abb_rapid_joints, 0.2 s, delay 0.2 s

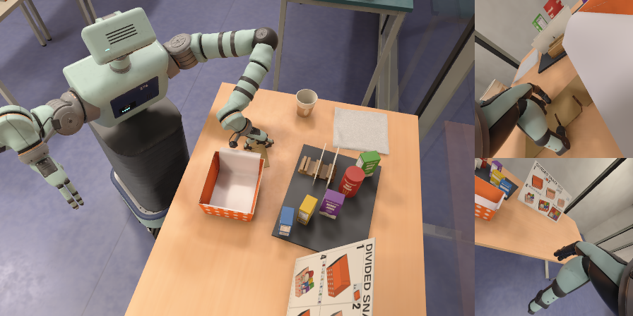R joints 37 109 24 117 136 -107 77, 449 -335 265, 0 0 -100, 100 0 0, 81, tips 13 -10 103, 18 89 104, 3 90 105. L joints 116 70 -104 123 102 -110 172, 523 252 -2, 1 0 -100, -55 -84 0, 31, tips 12 -10 91, 13 -71 91, 5 -38 55. Torso joints 104. Base. Camera 1065 -278 1023, -45 36 -82, 64 77 -2
T_ROB_R: MoveAbsJ [37.0,108.7,24.1,117.2,135.7,-107.2,76.5], vmax, fine, tool0;
T_ROB_R: g_MoveTo 80.6;
T_ROB_R: Set_thumb [12.6,-10.4,103.3];
T_ROB_R: Set_index [17.8,89.0,104.3];
T_ROB_R: Set_middle [3.4,89.6,105.3];
T_ROB_L: MoveAbsJ [115.6,70.3,-104.1,122.8,102.1,-110.3,172.0], vmax, fine, tool0;
T_ROB_L: g_MoveTo 31.5;
T_ROB_L: Set_thumb [11.8,-10.1,90.9];
T_ROB_L: Set_index [12.8,-70.6,91.3];
T_ROB_L: Set_middle [5.3,-37.7,55.1];
Set_torso [104.0];
Set_base [0.0,0.0,0.0];

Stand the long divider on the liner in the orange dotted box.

T_ROB_R: MoveAbsJ [37.2,108.5,24.4,117.2,135.9,-107.8,76.8], vmax, fine, tool0;
T_ROB_L: MoveAbsJ [116.3,70.4,-104.3,123.3,102.7,-110.9,172.4], vmax, fine, tool0;
T_ROB_L: g_MoveTo 16.6;
T_ROB_L: Set_thumb [12.7,-13.8,91.0];
T_ROB_L: Set_index [13.4,-65.8,92.2];
T_ROB_L: Set_middle [5.3,-37.6,55.2];
